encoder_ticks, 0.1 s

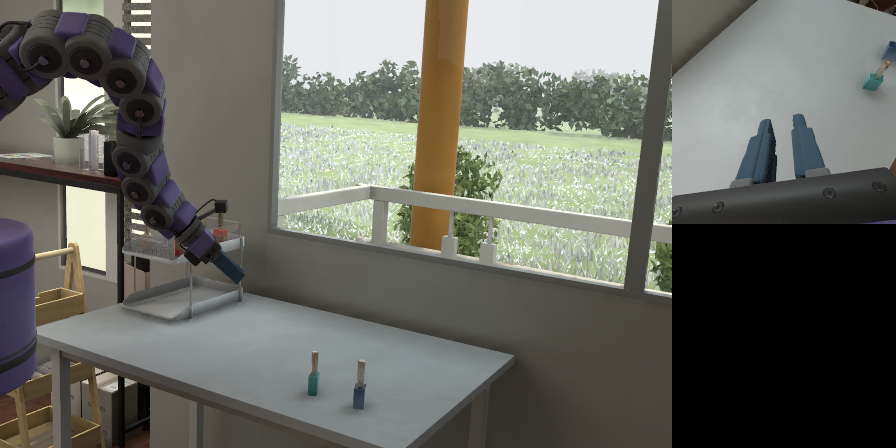R joints 54 16 25 32 18 -19 141, 233 -544 197, 4 -73 -69, -100 -7 1, 21. Torso joints 181. Base. Camera -1369 -445 617, 96 -19 -18, -18 -98 5
2660,2228,2329,2415,2256,1828,3657,21,181,0,0,2048

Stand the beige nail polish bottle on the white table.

2634,2216,2322,2427,2247,1828,3640,21,181,0,0,2048
